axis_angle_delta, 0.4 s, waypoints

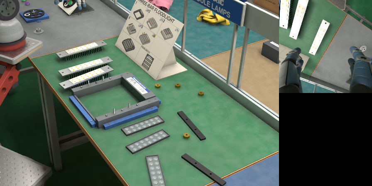R 571 -125 278, 0 0 -100, 0 100 0, 126, tips 18 -74 147, 18 74 147, -18 74 147, -18 -74 147. Base. Camera -1055 -1447 1128, 72 41 -56, 49 -87 0

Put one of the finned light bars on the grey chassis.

position: 0.0 -0.1 0.0; rotation: 0.82 -0.57 -0.09 0.2
base: 0.9 1.6 5.6
